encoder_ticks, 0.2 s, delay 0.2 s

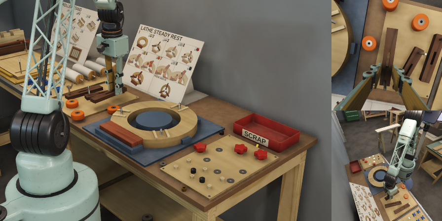R joints 57 24 118 0 37 28, 375 -528 61, 1 0 -100, 100 8 1, 33. Torso joints 10. Camera -1154 538 827, 67 -60 -43, -67 -74 -1
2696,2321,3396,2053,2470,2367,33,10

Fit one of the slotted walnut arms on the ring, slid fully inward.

2696,2316,3388,2054,2486,2366,23,10
